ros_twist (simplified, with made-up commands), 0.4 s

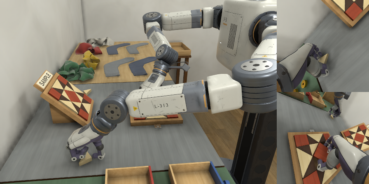R 453 97 21, 1 0 -100, 71 70 1, 36, tips 15 12 113, 15 81 114, 6 45 63, -10 42 56, -22 41 51. L 691 361 7, 0 0 -100, -97 24 0, 19, tips 17 -23 107, 17 -71 108, 6 -44 74, -10 -40 66, -21 -39 59. Camera 587 899 475, -8 -90 -43, -100 9 0

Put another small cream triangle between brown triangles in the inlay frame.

right_twist: {linear: {x: 0.000, y: 0.000, z: -0.004}, angular: {x: 0.00, y: 0.00, z: 0.00}}
right_gripper: {position: 0.021}
right_thumb: {thumb_x: 0.001, thumb_y: -0.009, thumb_z: 0.001}
right_index: {index_x: -0.002, index_y: 0.009, index_z: 0.001}
right_middle: {middle_x: 0.000, middle_y: 0.000, middle_z: 0.000}
right_ring: {ring_x: 0.000, ring_y: 0.000, ring_z: 0.000}
right_little: {little_x: 0.000, little_y: 0.000, little_z: 0.000}
left_twist: {linear: {x: 0.000, y: 0.000, z: 0.000}, angular: {x: 0.00, y: 0.00, z: 0.00}}
left_gripper: {position: 0.015}
left_thumb: {thumb_x: 0.000, thumb_y: -0.013, thumb_z: -0.002}
left_index: {index_x: 0.003, index_y: 0.013, index_z: 0.000}
left_middle: {middle_x: 0.000, middle_y: 0.000, middle_z: 0.000}
left_ring: {ring_x: 0.000, ring_y: 0.000, ring_z: 0.000}
left_little: {little_x: 0.000, little_y: 0.000, little_z: 0.000}
